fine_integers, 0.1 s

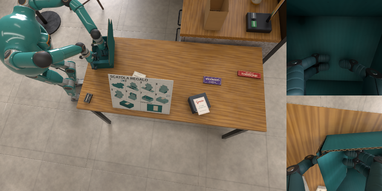R 506 -147 48, 20 -1 -98, 6 100 0, 42, tips 0 -31 129, 12 30 130, -12 26 130. L 566 -18 -1, 7 -2 -100, 7 100 -2, 18, tips 0 19 126, 12 -16 127, -12 -17 129. Base. Camera 942 -913 1364, -6 34 -94, 100 -5 -8
50626,-14707,4781,875,29362,-38,4205,0,-3113,12932,1151,3018,13001,-1152,2587,12996,56589,-1817,-80,1130,30635,-308,1828,0,1850,12621,1152,-1627,12705,-1151,-1747,12862,0,0,0

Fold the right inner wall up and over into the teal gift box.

50729,-14998,4483,864,29251,-116,3567,0,-2813,12832,1152,2618,12901,-1151,2087,12896,56466,-1622,-1080,1153,30681,-204,2371,0,2110,12889,1152,-1977,13082,-1151,-1995,13037,-1,2,0
